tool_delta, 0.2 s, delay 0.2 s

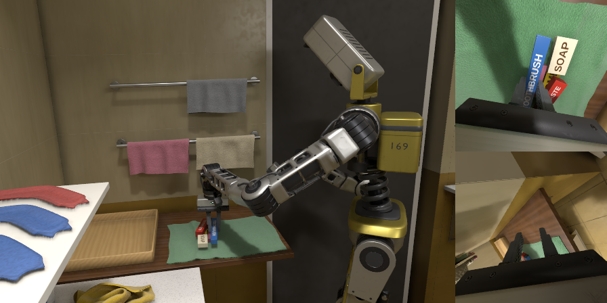R 142 476 1301, -68 71 19, 68 70 -20, 34. L -64 529 1074, 0 100 1, -100 0 -2, 21. Base. Camera 571, -1 23 97, 100 3 0

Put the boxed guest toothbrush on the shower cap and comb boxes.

R500500500 L499504503500500500494 B500500500
